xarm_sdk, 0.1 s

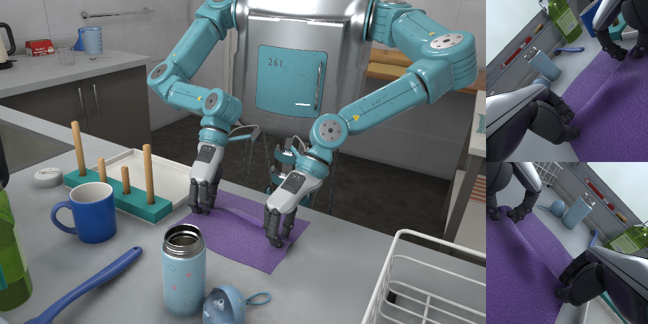R 562 -44 15, 0 0 -100, 100 -1 0, 13, tips 15 30 124, 21 57 126, 4 59 125. L 594 133 16, 1 0 -100, -94 34 -1, 15, tips 15 -28 125, 22 -58 126, 4 -58 125. Base. Camera 1188 282 479, -83 -33 -45, -38 92 4
right.set_servo_cartesian([561.5, -44.2, 15.4, 180.0, -0.2, 89.7])
right.set_gripper_position(114)
right.move_thumb(15.3, 29.9, 124.5)
right.move_index(21.1, 57.0, 125.6)
right.move_middle(4.4, 58.6, 125.2)
left.set_servo_cartesian([593.6, 133.0, 15.7, -179.6, -0.1, -109.9])
left.set_gripper_position(129)
left.move_thumb(14.9, -28.3, 124.8)
left.move_index(21.5, -57.9, 126.2)
left.move_middle(4.4, -57.9, 125.5)
base.move(0.0, 0.0, 0.0)

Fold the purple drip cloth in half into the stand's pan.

right.set_servo_cartesian([561.3, -45.4, 12.6, 180.1, 0.0, 89.6])
right.set_gripper_position(41)
right.move_thumb(15.2, 34.8, 124.4)
right.move_index(21.1, 51.5, 125.6)
right.move_middle(4.4, 53.6, 125.2)
left.set_servo_cartesian([592.7, 134.4, 11.5, -180.0, -0.1, -109.8])
left.set_gripper_position(27)
left.move_thumb(14.9, -35.3, 124.8)
left.move_index(21.5, -50.4, 125.7)
left.move_middle(4.4, -53.0, 125.5)
